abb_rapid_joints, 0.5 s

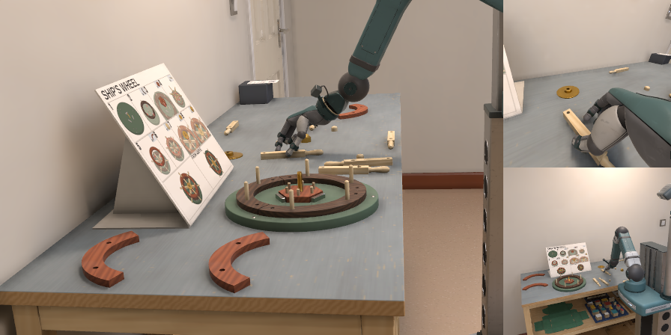R joints 100 45 108 -24 52, -13 -633 19, 40 -47 -79, -75 -66 0, 20, tips 15 22 124, 15 72 126, 6 43 75. Torso joints 597. Base. Camera 1647 -349 417, -94 -21 -25, -20 98 -7
MoveAbsJ [99.8,45.1,108.1,-24.3,52.2], vmax, fine, tool0;
g_MoveTo 20.3;
Set_thumb [15.3,22.2,124.0];
Set_index [15.4,71.6,125.6];
Set_middle [6.2,43.4,74.6];
Set_torso [597.3];
Set_base [0.0,0.0,0.0];

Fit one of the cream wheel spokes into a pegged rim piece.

MoveAbsJ [99.9,45.6,107.9,-24.6,52.2], vmax, fine, tool0;
g_MoveTo 13.4;
Set_thumb [15.3,26.2,125.0];
Set_index [15.4,65.5,125.6];
Set_middle [6.1,43.4,74.7];
Set_base [-0.1,0.0,0.0];
